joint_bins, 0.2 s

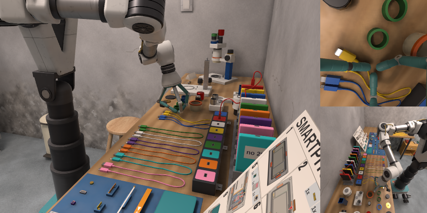R joints 90 -5 -118 104 67 -71 123, 455 190 -9, 26 -2 -97, 96 -9 26, 12, tips 0 -12 168, 11 6 168, -11 6 167. Torso joints 377. Base. Camera 611 -766 409, -23 90 -36, 97 25 -1

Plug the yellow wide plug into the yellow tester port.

132 132 138 129 145 127 117 26 128 126 128 130 129 128 126 129 128 128 128 128 128
